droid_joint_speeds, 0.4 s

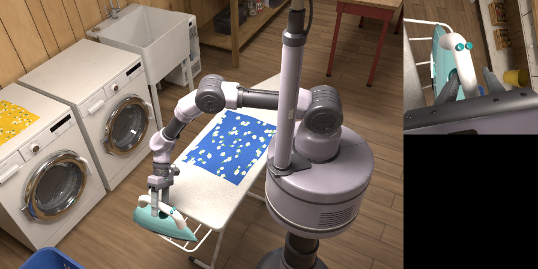R joints -67 77 69 -111 -55 -10, 97 569 976, -55 24 -80, -58 57 57, 51. Torso joints 385. Camera -761 487 2137, 72 -10 -68, -21 -97 -8

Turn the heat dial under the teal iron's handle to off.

[0.06, -0.12, 0.09, -0.04, -0.05, 0.02, 0.53, 0.000]
